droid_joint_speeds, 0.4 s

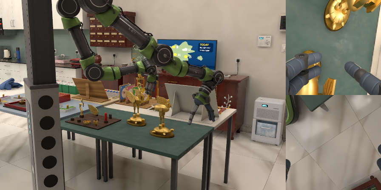R joints 4 46 30 -3 -116 -4, 629 -259 938, 0 0 -100, 100 0 0, 126, tips 0 -75 146, 12 74 147, -12 74 147. L joints -8 13 88 135 65 41, 628 264 997, 10 32 -94, 83 49 26, 34, tips 0 26 145, 12 -25 146, -12 -25 147. Torso joints 775. Base. Camera -312 -1371 1377, 46 86 -21, 88 -47 1

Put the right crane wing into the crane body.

[0.00, 0.01, -0.01, 0.00, 0.01, 0.00, 0.00, 0.000, 0.000, 0.000, 0.000, 0.000, 0.000, 0.000, 0.000, 0.000, 0.24, -0.65, 0.25, -0.76, -0.76, 0.61, 0.73, 0.000, 0.000, 0.000, 0.000, 0.000, 0.000, 0.000, 0.000, 0.000, 0.000, 0.000, 0.000, 0.000]
